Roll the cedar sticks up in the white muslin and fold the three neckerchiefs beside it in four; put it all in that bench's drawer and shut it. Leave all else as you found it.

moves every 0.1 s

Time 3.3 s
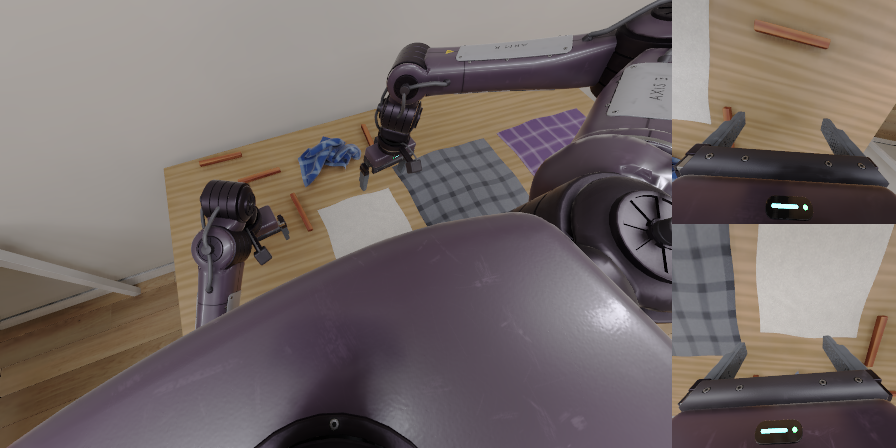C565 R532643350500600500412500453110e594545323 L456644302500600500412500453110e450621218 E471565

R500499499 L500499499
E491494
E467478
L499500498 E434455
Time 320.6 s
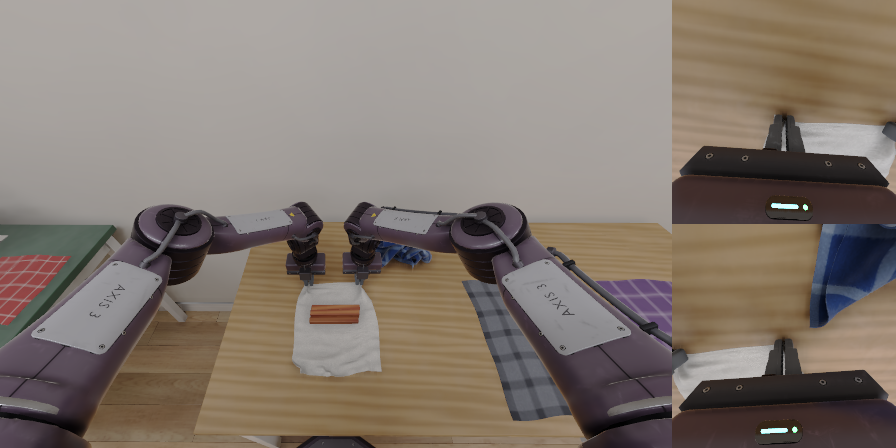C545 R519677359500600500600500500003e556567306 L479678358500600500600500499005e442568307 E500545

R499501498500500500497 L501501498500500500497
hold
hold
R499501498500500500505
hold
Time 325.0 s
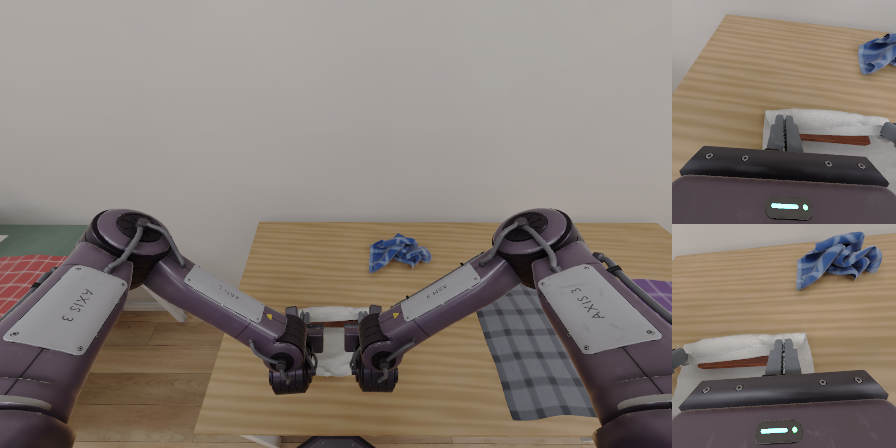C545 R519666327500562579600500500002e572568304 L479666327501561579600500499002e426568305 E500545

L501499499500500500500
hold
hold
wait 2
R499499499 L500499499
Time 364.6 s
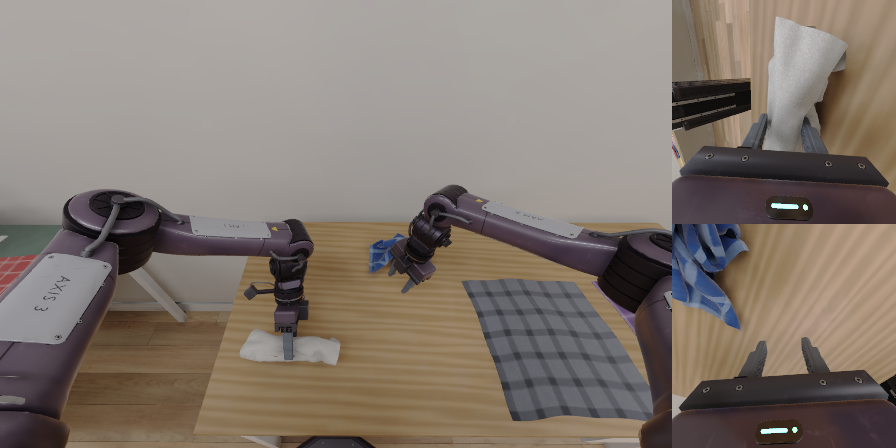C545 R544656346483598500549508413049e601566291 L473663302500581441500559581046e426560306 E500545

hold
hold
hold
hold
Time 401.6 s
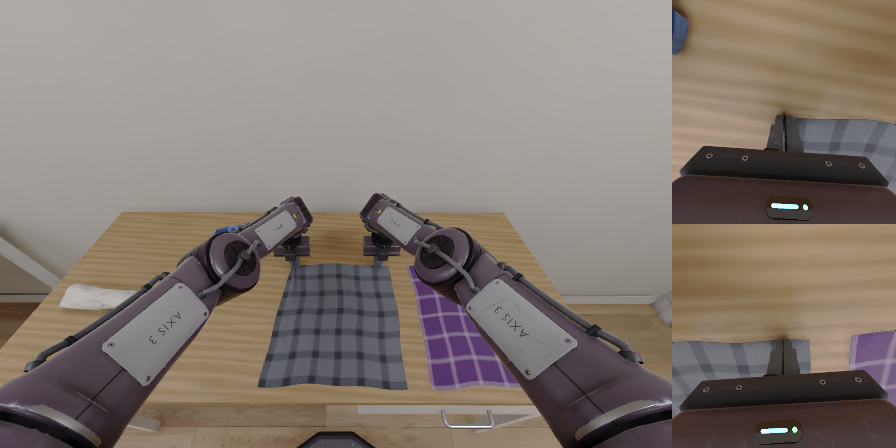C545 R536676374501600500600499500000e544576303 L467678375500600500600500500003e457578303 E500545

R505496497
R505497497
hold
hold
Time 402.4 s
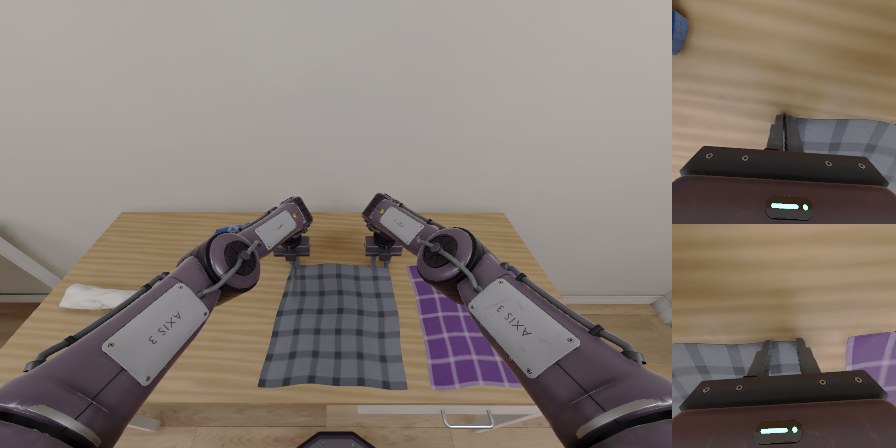C545 R537677374501600500600499499034e545576303 L467678375500600500600500500003e457578303 E500545

R500503496
R501501496e501502499
Re502500501
hold
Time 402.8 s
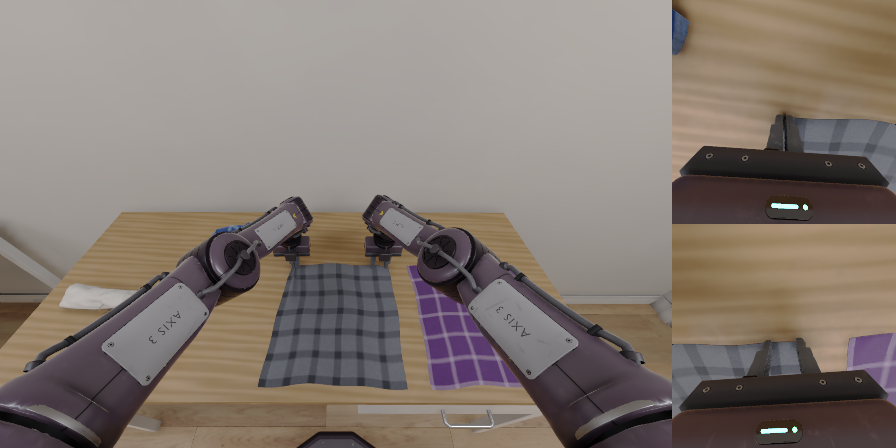C545 R537677375500600500600500500034e546577303 L467678375500600500600500500003e457578303 E500545

R501501496
hold
hold
R500501496500500500495
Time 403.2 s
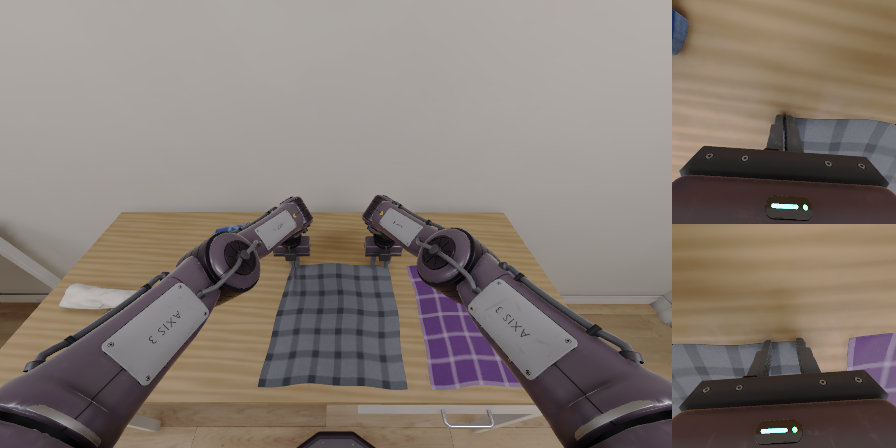C545 R537677375500600500600500500034e545577303 L467678375500600500600500500003e457578303 E500545

R499501496
R498501495
R498501495
R498501495500500500495
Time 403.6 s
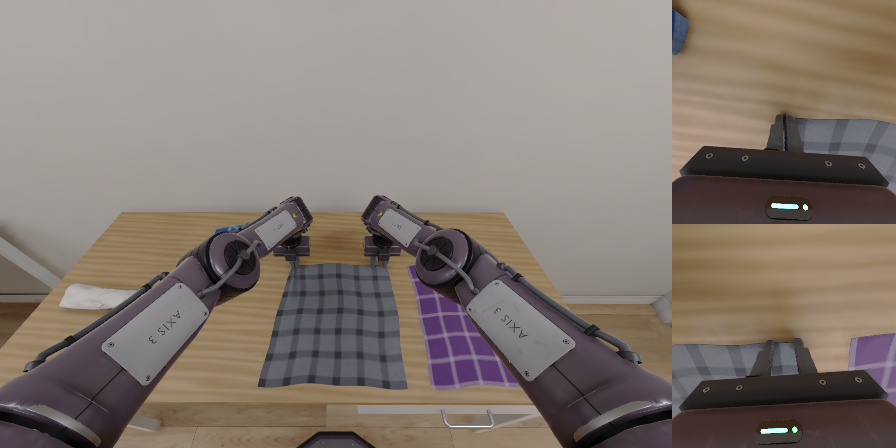C545 R536677375500600500600500500025e545577303 L467678375500600500600500500003e457578303 E500545

R498501495
R498501495500500500495
R497501495
R498501495500500500495
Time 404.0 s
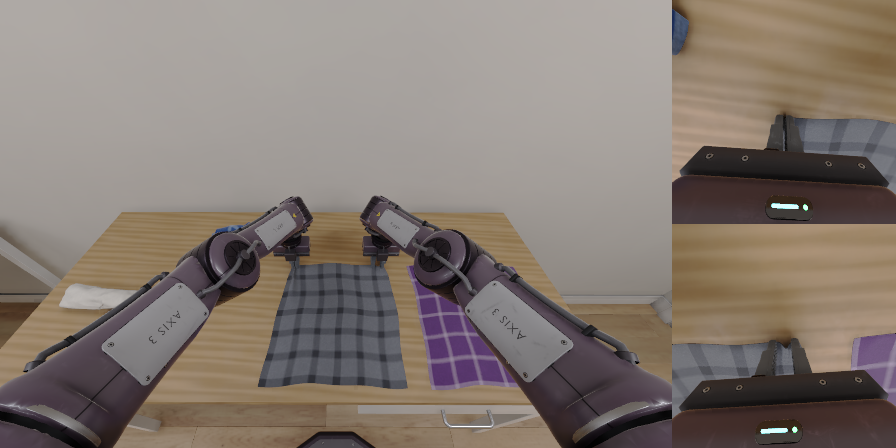C545 R535677375500600500600500500016e544577303 L467678375500600500600500500003e457578303 E500545

R498501495
R498501495500500500495
hold
R499501495500500500497
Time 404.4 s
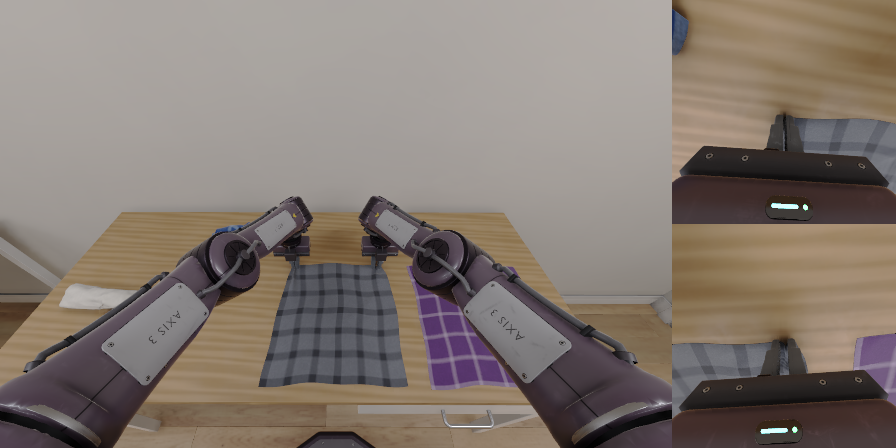C545 R535677375500600500600500500006e544577302 L467678375500600500600500500003e457578303 E500545

hold
R501501495500500500497
hold
hold
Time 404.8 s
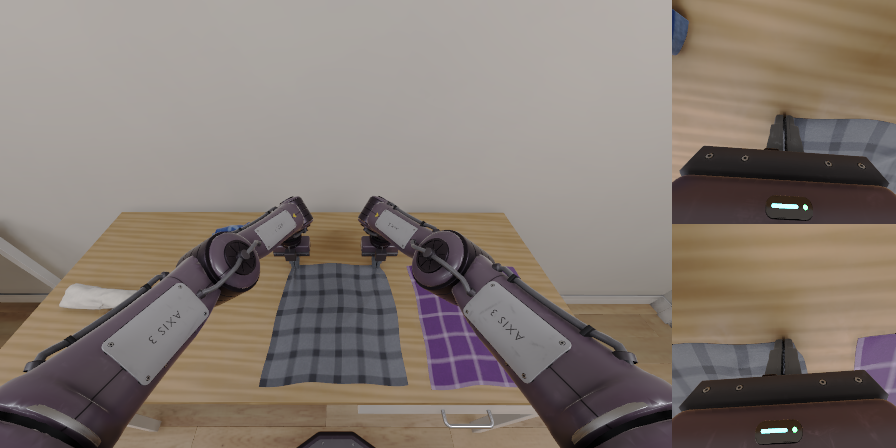C545 R534677375500600500600500500002e543577302 L467678375500600500600500500003e457578303 E500545

R502497493502501500500e515489506 L497496493502500500500e482486507
R502492490504501500500e534478511 L497490491504500500500
R501482490506500499505e547477508 L499481490506500500500
R500474489508499500500e551480504 L500474488508500500500e449478504
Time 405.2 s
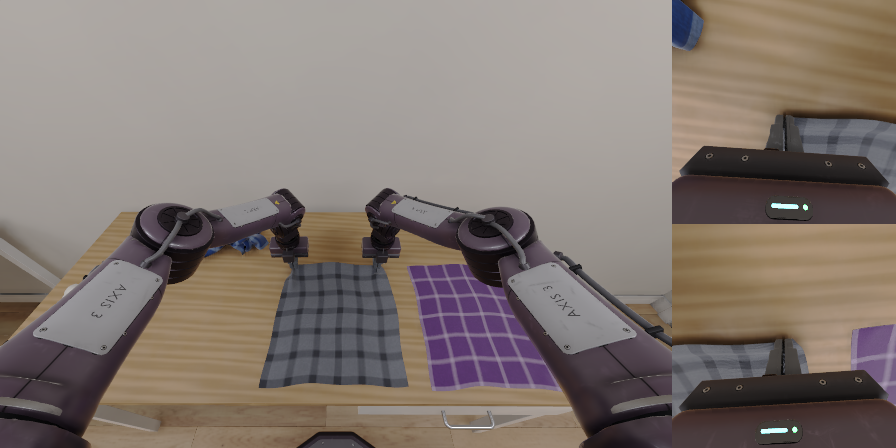C546 R535673372501600508600499499002e558569305 L466672372500600508600500501003e442567306 E500545

R500471488509499500500e546485498 L501472488509500500500e454486497
R500470484510500500500e544489493 L501471483510501500500e456491493
R499468480512500500500 L500469479512501500500e455490489
R498468474513500500500 L500468475513500500500
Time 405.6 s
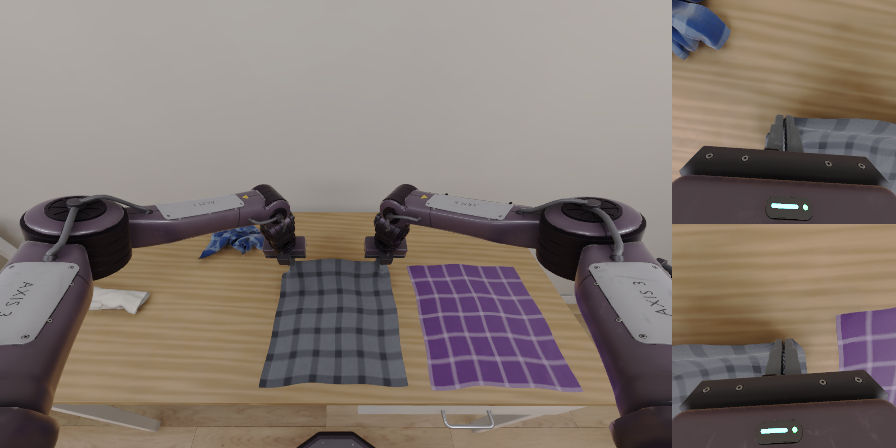C545 R534659365501597525600499499002e582561302 L466659365500597525600500500003e418560303 E500545

R498471469513500500500 L500471470512500500500
R499475466512499500500 L500475466512500500500
R499479464511499500500 L500479464512500500500
R499483462511500500500 L500483462512500501500
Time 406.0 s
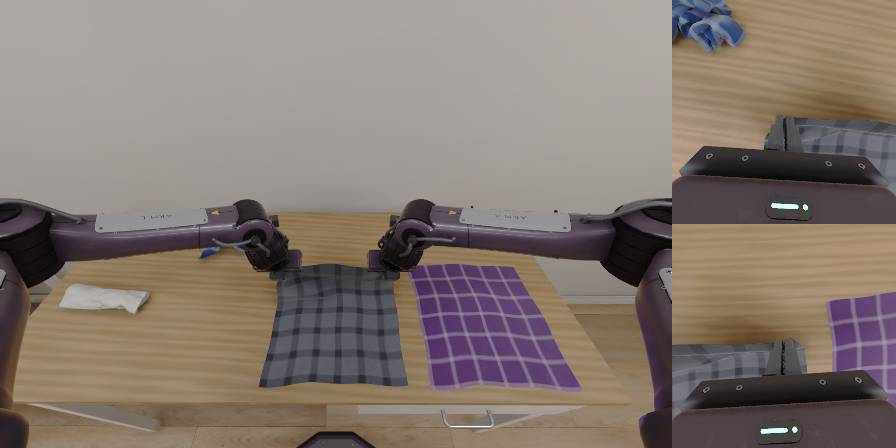C545 R534648351501590543600500499002e597556296 L466648351500590544600500500003e403555296 E500545

R499486461512500500500 L500487461512500501500
R499490460512500500500 L500490461512501500500
R499494459511500500500e508502495 L500493460511501500500
R499498458510500500500 L499497459510500501500e496506496
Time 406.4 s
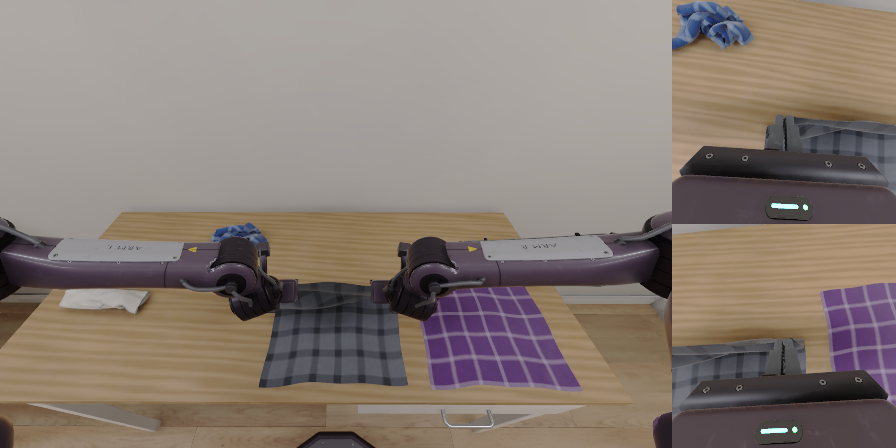C545 R534644335500582557600500499002e603556291 L466644336500582557600500500003e395556291 E500545

R500500458509500500500 L499501458509500501500e500508500
R500505459507500499500 L500506459507500500500e503512500
R500509459505500499500 L500509459505500500500e505519501
R499515460503500500500e492539497 L499515460e507525500
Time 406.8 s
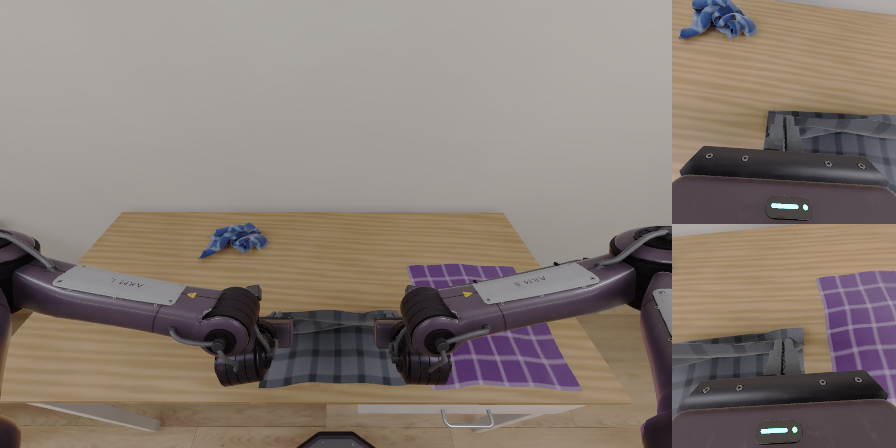C545 R533647315500575566600500500002e601564292 L465647315501575566600500499003e396562291 E500545

R498519462e501551483 L499519462501500500500e508528500
R499525465e499535488 L500525465e516520508
R500529468e484511507 L501529469e527512516
R499533475e466499523 L501533477e537507522
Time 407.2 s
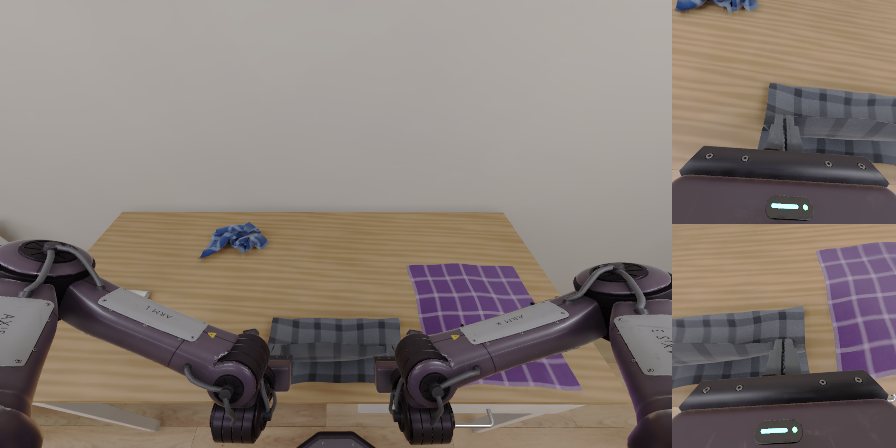C545 R533659301500574567600500499002e598579290 L465659302500574567600500500003e403571295 E500545

R499535483e456496527 L499536483e544504523
R500528490500500499500e464497520 L498529489500500500500e536503516
R500517493e476499511 L499518493e523502509
R501508494e487499506 L500508495e512500504
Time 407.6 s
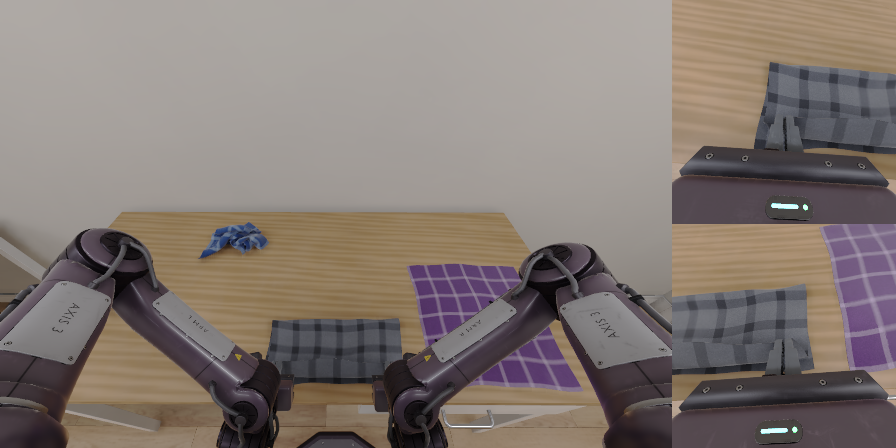C545 R533669296501574567600500500002e584579297 L464670297500574567600500500003e418573301 E500545

Re494498503 L501502497e505499502
R500500499 Le503497501
hold
hold
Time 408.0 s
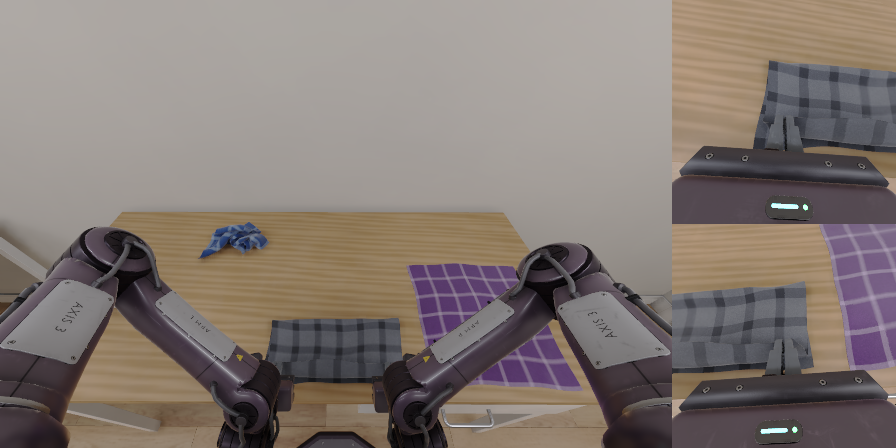C545 R533670296501574567600499499002e583579298 L464670297500574567600500500003e419573302 E500545

hold
hold
L501499498
hold
hold
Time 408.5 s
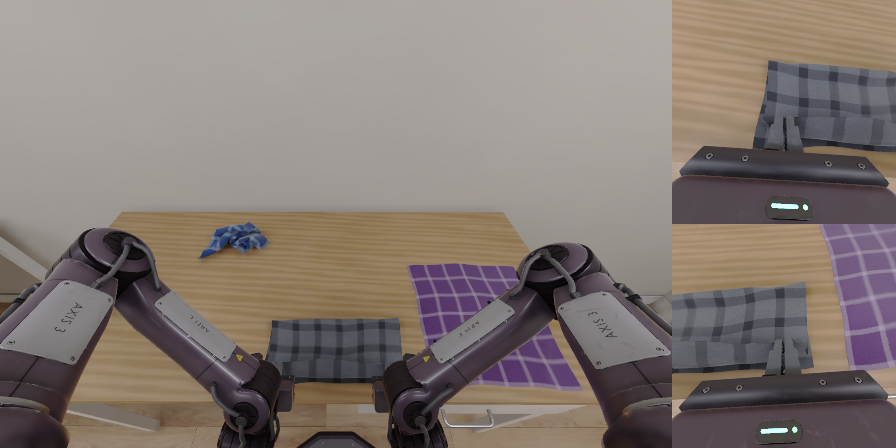C545 R533670296501574567600499500002e583579298 L465670297500574567600500500003e418574301 E500545

L501500499
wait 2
L500499499
hold
R499496502 L500496502
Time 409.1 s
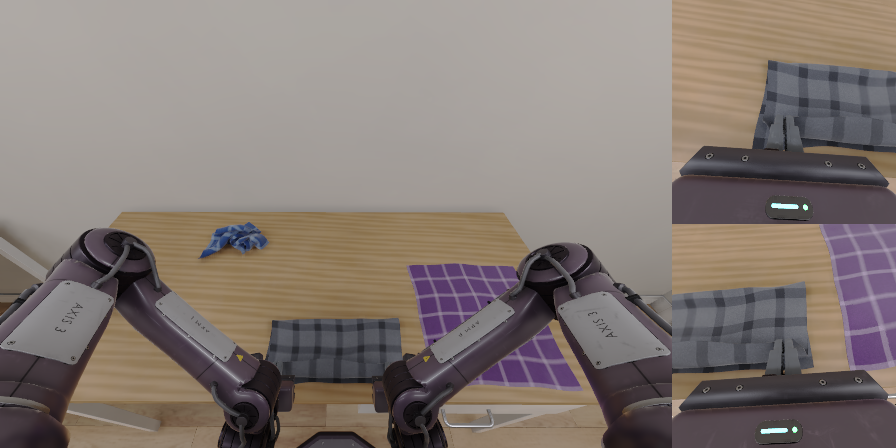C545 R533670296501574567600499499002e583579298 L465670297500574567600500500003e419574301 E500545

R499491506 L500491506
R500483513 L501483514
R500475521 L501474522
R500470526500500501500e503459508 L501469526
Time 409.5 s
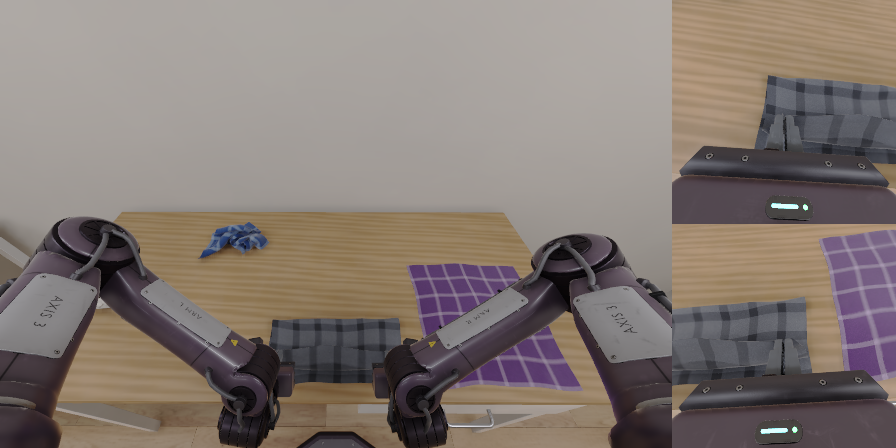C545 R533665301501574567600499500002e587573298 L465665302500574567600500500003e414567302 E500545

R500468527e501453509 L500468528
R499468528e504452505 L500468529e486469496
R500469530e506456500 L501469529500499501500e487472494
R500471531e512462494 L501471531
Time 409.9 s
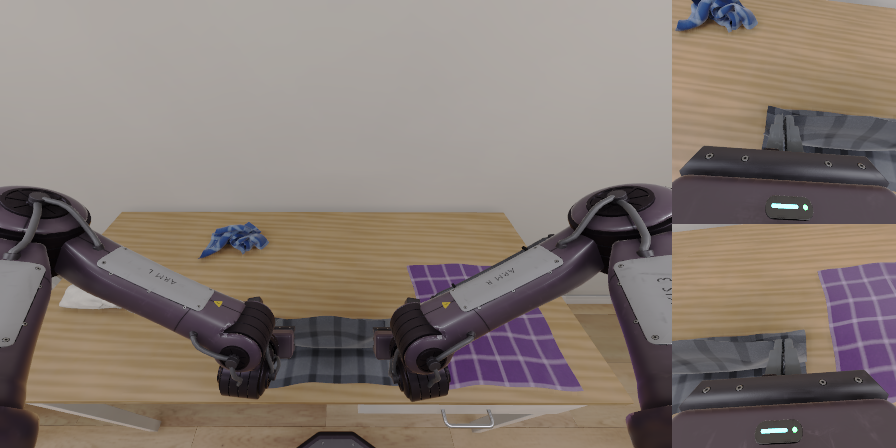C545 R533649316500574567600500500002e589553300 L465650317500575567600500500003e409553300 E500545

R500472532e521475488 L502472533501500500500e484476490
R500473534e521481486 L502473534e480485486
R500474534e514481489 L500474534
R500481529501500500500e508487493 L500481529
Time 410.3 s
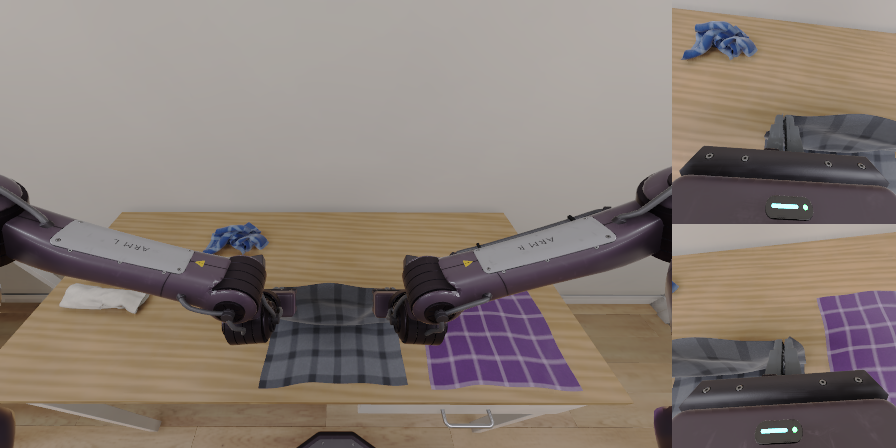C545 R533638331500574567600500500002e596543295 L466638332500574567600500500003e402544296 E500545

R500491522502500500500e504494496 L500491521502500500500
R500505507503500500500e501505499 L501505507503500500500
R500517493504500500500e502519500 L501517493504500500500
R500522482504500500500e503526501 L500522483504500500500
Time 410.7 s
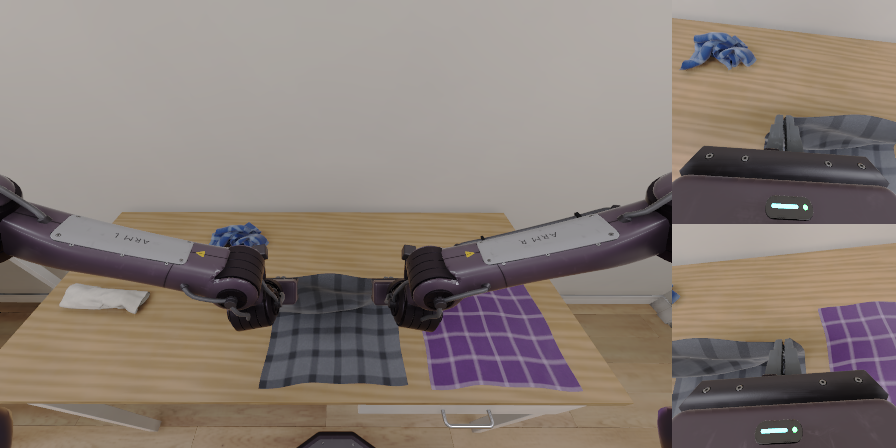C545 R534638336500572569600500500002e598545294 L466638337500572569600500500003e403544296 E500545

R500522477503500500500e498520503 L500522478503500500500
R500522476503500500500 L500522476503500500500
R499521476503500500500 L499521476503500500500
R499521476503500500500 L500522476503501500500
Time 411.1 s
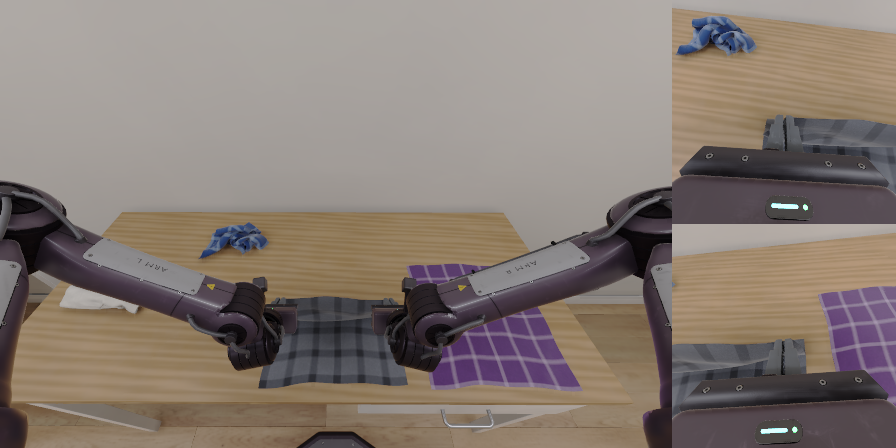C545 R534649327500569573600500499002e595553297 L465649328499569573600500500003e406551299 E500545

R499522477503500500500 L500522476503501500500
R500522477503500500500 L500521476503500500500
R500521476503500500500 L500521477503500500500
R499522476503500500500 L500522477503500500500
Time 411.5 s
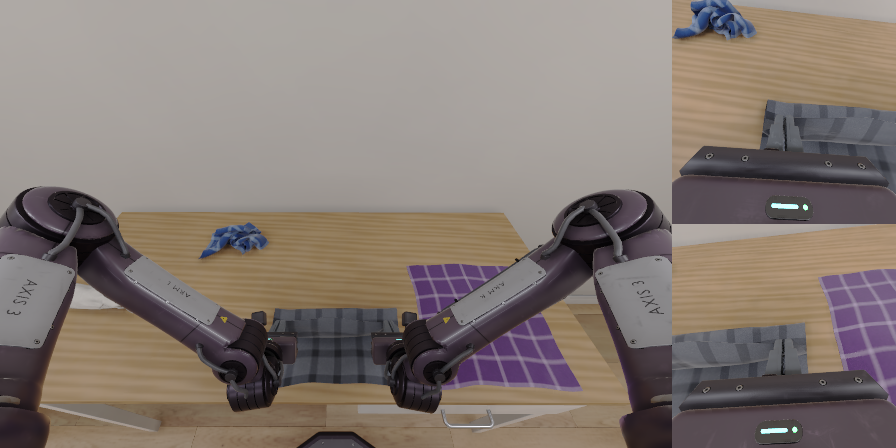C545 R533660316500565576600500500002e585559301 L465660317500565576600500500003e416558303 E500545

R499521477503500500500 L500521477503500500500
R499518480503500500500 L499518480503500500500
R500513485 L500513485
R500507491 L500507491
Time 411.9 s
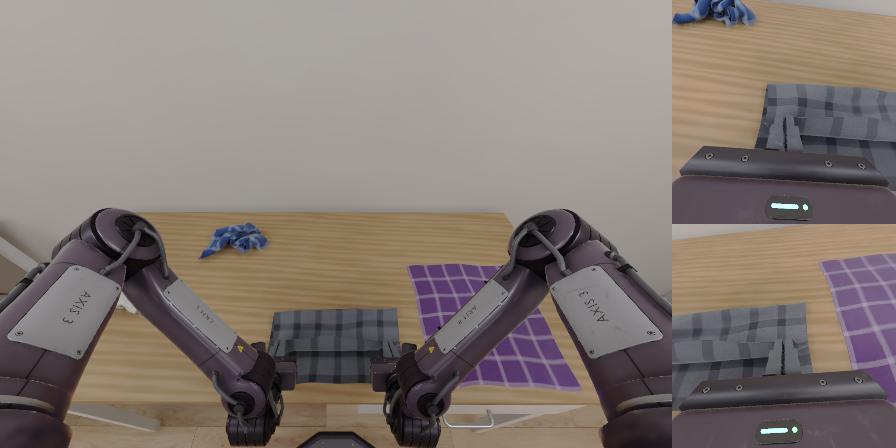C545 R533668308500562579600500499002e577568303 L465668309500562579600500500003e423568304 E500545

hold
hold
hold
hold
R500500495 L500499497
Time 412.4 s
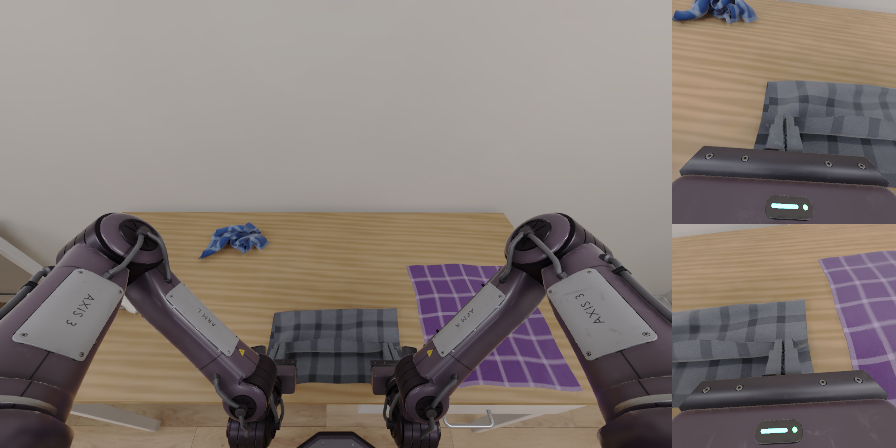C545 R533668307500562579600500499002e577569303 L465668308500562579600500500003e423569304 E500545

R500500491e501507498 L500500494
R500500487499500500500e504509497 L500500491499500500500
R500500486e504508497 L499500490
R501500486499500500500e504508496 L499500490499500500500
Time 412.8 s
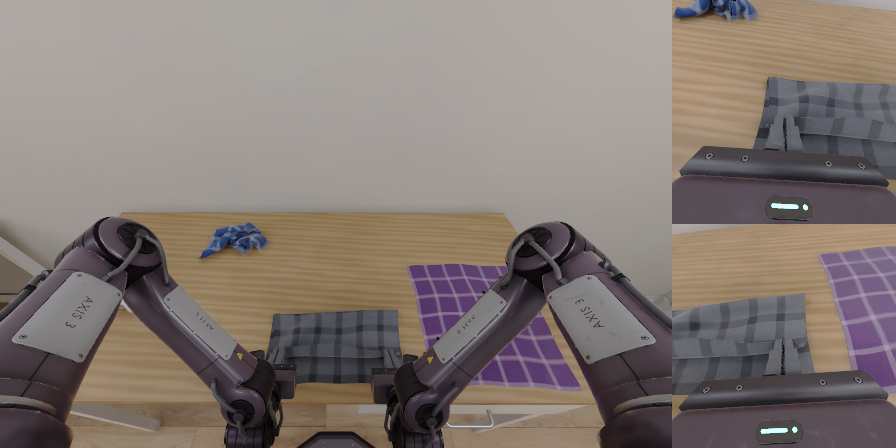C545 R533669303500563578600500500002e578573302 L465668305500563578600500500003e422571303 E500545

R500500485e504509496 L500500491499500500500
R500500487499500500500e504508496 L500500492499500500500
R500500490e504507496 L499500493e496507495
R500500494e502503498 Le497506496
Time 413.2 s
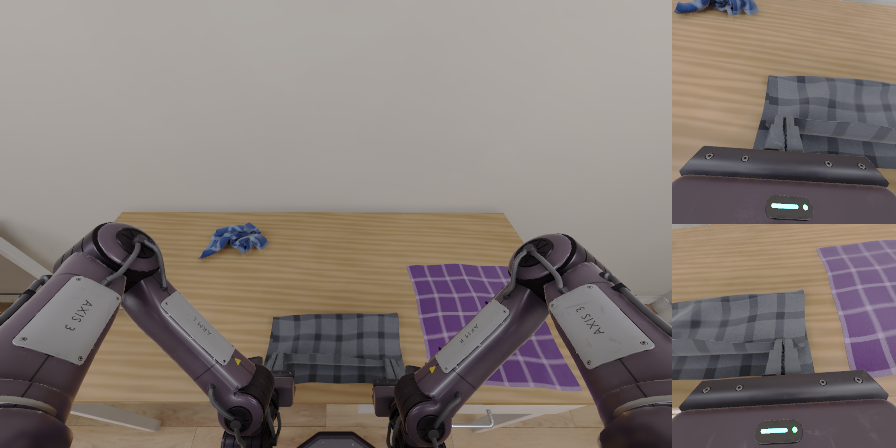C545 R533669298500564577600500500002e580577300 L465669302500564577600500500003e421573302 E500545

R500500498500500500500
L500500499
hold
R500499499
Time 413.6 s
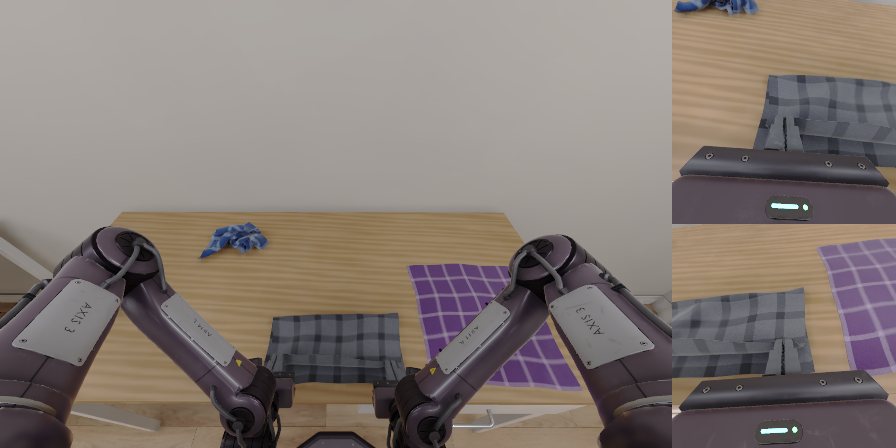C545 R533669297500564577600500500002e580577300 L465669301500564577600500500003e421574302 E500545

hold
R500499498500500500510 L500499499500500500510
R501500498500500500506 L499499499500500500505
R502500498500500500516e501502499 L499500498500500500515
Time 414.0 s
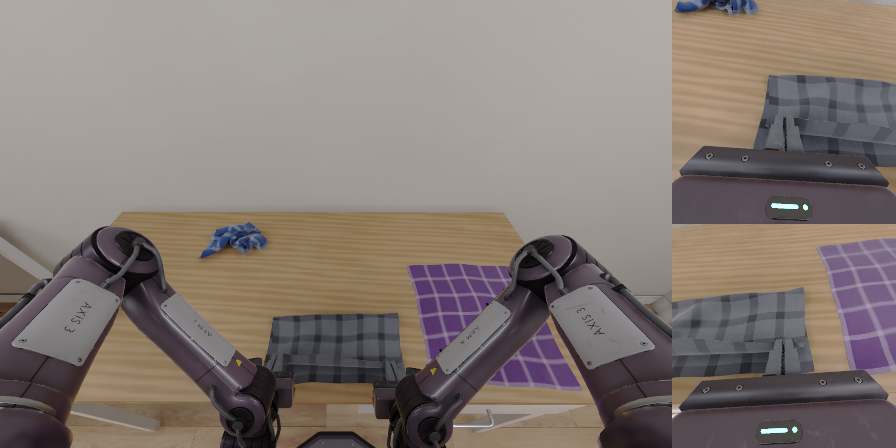C545 R533669297500564577600500500004e580577300 L464669301500564577600500500003e421573302 E500545

R503500497e502504498 L498500497
R503500496500500500512 L497500497500499500512
R502500496 L497500497
R501500497
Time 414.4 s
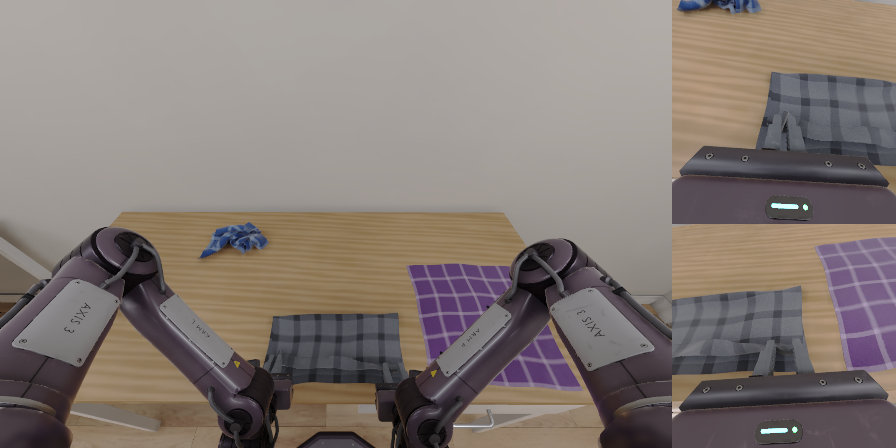C545 R534669296500564577600500500024e581578299 L463669301500564577600500501015e420574302 E500545

Le500502499
L500499499
R501498497498500500500 L499498496498500501500
R502496494496500500503 L498496492496500500503
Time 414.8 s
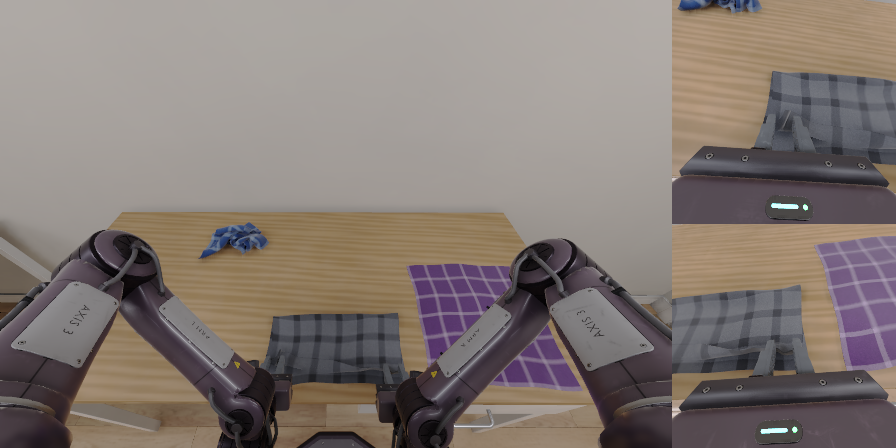C545 R535669295500565576600500500024e581578299 L463669300499565576600500500024e419575301 E500545

R503495492495500500500 L497495489494500500500
R504494492494500500504e513494496 L497494488493500500500
R504493493492500500500 L496493488493500500500
R504492494491500500500 L496492490492500500500
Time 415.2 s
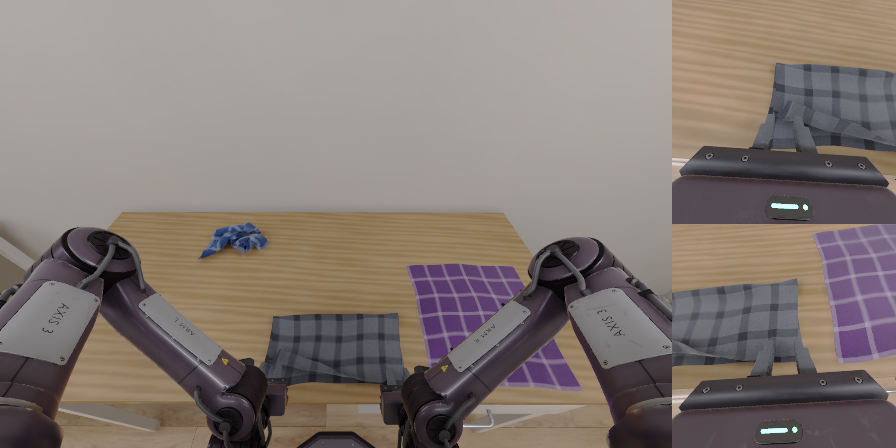C545 R536667292500571570600501500028e587575298 L462667296500571570600500500027e413571300 E500545

R504490497490500500500 L497490494490500500500
R504488500490500500500 L496488497489500500503
R505487502489500499500 L496487498489500500500
R505487503488500499500 L496487499489500500500e489471498
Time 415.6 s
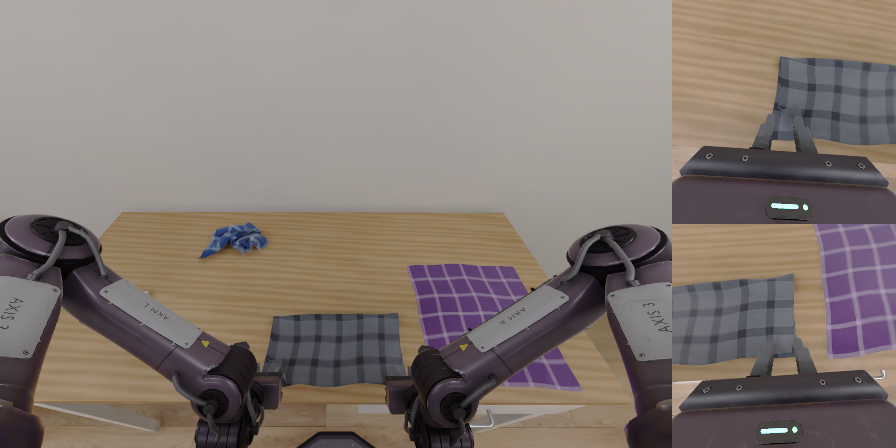C545 R538662292500583556600500500028e596567295 L460662294500583556600500500027e405563298 E500545

R505487503488500500503e522478488 L496487500488500500500e485471493
R505487504488500500500e526484483 L495487501488500500504e475479484
R507488507488500500500e528488478 L492488504487500500500e469484477
R509488510487500500500e525489478 L490489509487500500500e470487474
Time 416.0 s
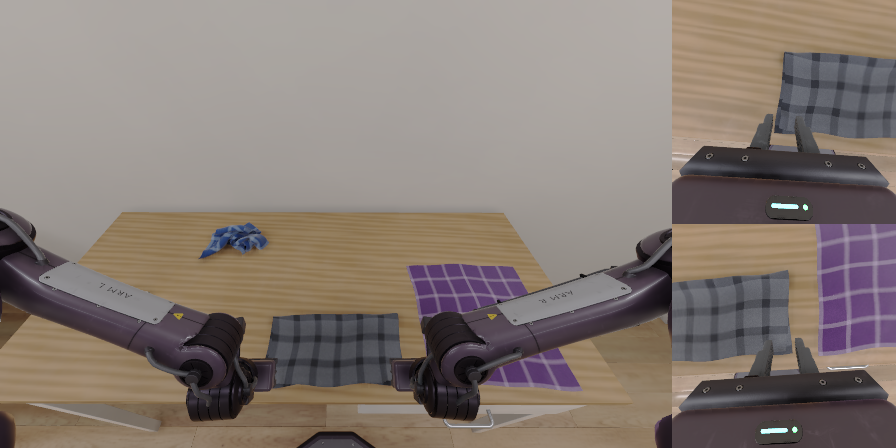C545 R541656295500592540600500500031e607559287 L457656295499592540600501500031e395553291 E500545

R511489514486500500500 L489489513486500500500e474492476
R512490515486500500500 L488489514486500500500e480495479
R512490515486500500500 L488489514486499500500
R511490513487500500500 L488490513487499500500
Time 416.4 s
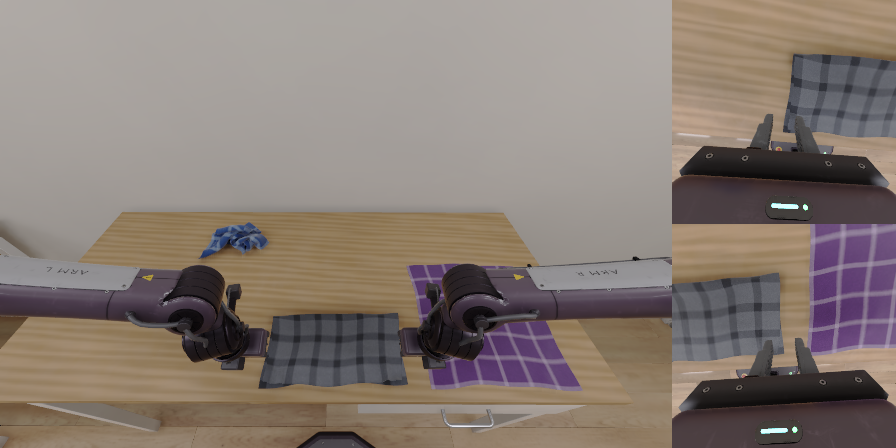C545 R546652301500598519600500500031e614553281 L452652301499598520600501500031e387549283 E500545

R508491510490500500500 L491491510490500500500
R505494505494500500500 L495494506494500500500
R503497501497500500500 L498497502497500500500
R501499500
